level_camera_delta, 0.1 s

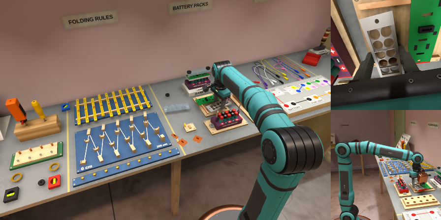R 283 772 900, 9 100 4, -45 1 89, 51. Camera 809, -1 67 74, 100 2 0

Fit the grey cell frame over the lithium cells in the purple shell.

R501457496500501500490
